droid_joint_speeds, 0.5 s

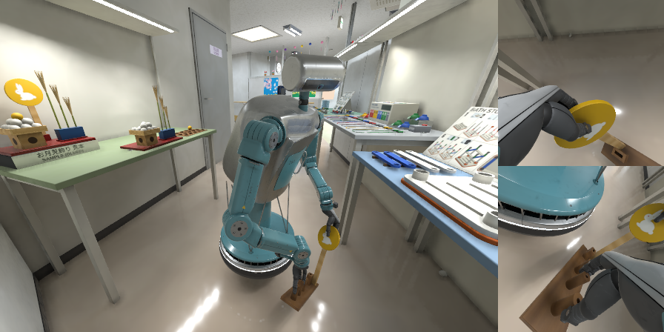R joints 20 27 -48 89 20 -52 -53, 342 -178 263, 14 -41 -90, -4 90 -42, 78, tips 15 4 125, 21 97 127, 5 96 126. L joints 12 31 -44 106 -2 -59 121, 379 133 337, 3 -62 -79, -49 -69 53, 4, tips 15 -38 124, 21 -56 125, 4 -57 125. Torso joints 17. Base. Camera 512 -729 1036, -57 73 -37, 79 61 -1

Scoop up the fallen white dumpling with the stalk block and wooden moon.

[0.00, 0.00, 0.00, 0.00, 0.01, 0.00, 0.00, 0.34, 0.000, 0.000, 0.000, 0.000, 0.000, 0.000, 0.000, 0.000, 0.000, 0.00, 0.00, 0.00, 0.00, 0.00, 0.00, 0.00, 1.00, 0.000, 0.000, 0.000, 0.000, 0.000, 0.000, 0.000, 0.000, 0.000, 0.000, 0.000, -0.059, -0.097]
